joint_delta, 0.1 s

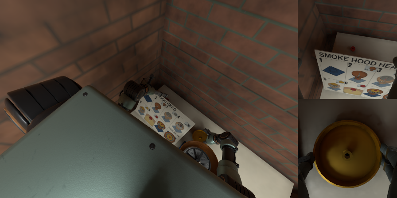R joints 16 3 46 24 -62 -4, 465 -197 27, 4 31 -95, 99 -14 0, 112, tips 0 -66 146, 12 63 147, -12 63 147. L joints -22 3 136 2 -70 90, 446 239 352, 70 -2 -71, -4 -100 -1, 126, tips 0 88 137, 12 -88 138, -12 -87 138. Torso joints 932. Base. Camera 106 38 916, 39 29 -87, 59 -81 0

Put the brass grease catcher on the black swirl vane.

R459504615493433528485t500526502i500480502m500479502 L512565502613496516500t500497502i500506503m500503501 B500500500
